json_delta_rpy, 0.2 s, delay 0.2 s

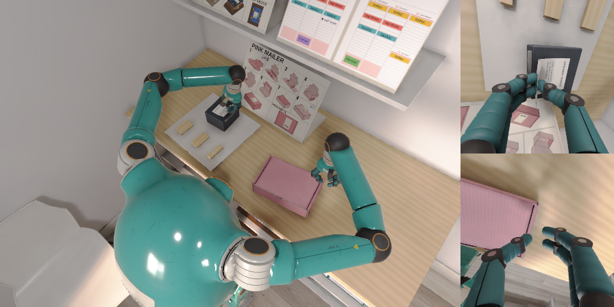R 481 -208 141, 0 -1 -100, 50 -87 1, 16, tips 0 -17 146, 12 16 146, -12 16 147. L 538 316 126, -2 25 -97, -6 97 25, 0, tips 0 6 145, 12 -6 147, -12 -6 146. Base. Camera -91 -382 1190, 35 42 -84, 66 -74 -9

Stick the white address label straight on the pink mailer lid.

{"right": {"grip": 0.13}, "left": {"position": {"x": -0.3, "y": 12.5, "z": 21.1}, "rotation": {"roll": -4.0, "pitch": -0.3, "yaw": 0.0}}}
